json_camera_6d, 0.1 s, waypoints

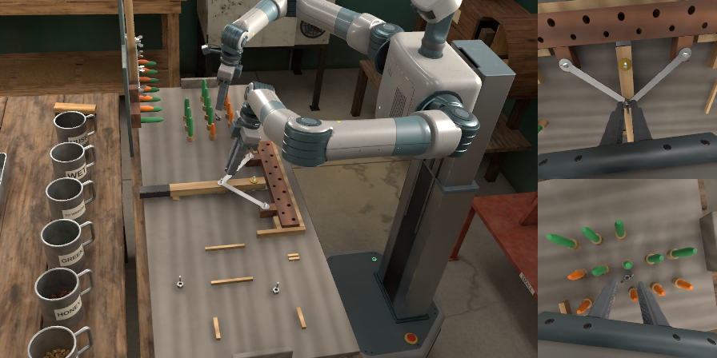R -167 -266 2033, -22 74 64, 15 -62 77, 42. L -113 -31 1742, -34 76 55, 27 64 -72, 15. Base. Camera 1204, 8 -76 -64
{"right": {"position": [-0.167, -0.266, 2.033], "rotation": [-0.964, -0.263, -0.029, 0.147, -0.624, 0.767], "gripper": 0.042}, "left": {"position": [-0.113, -0.031, 1.742], "rotation": [0.901, 0.100, 0.423, 0.268, 0.637, -0.722], "gripper": 0.015}, "base": [0.000, 0.000, 0.000]}

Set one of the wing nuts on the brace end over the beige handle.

{"right": {"position": [-0.167, -0.266, 2.033], "rotation": [-0.965, -0.261, -0.030, 0.145, -0.625, 0.767], "gripper": 0.042}, "left": {"position": [-0.113, -0.030, 1.741], "rotation": [0.900, 0.101, 0.423, 0.269, 0.637, -0.723], "gripper": 0.000}, "base": [0.000, 0.000, 0.000]}
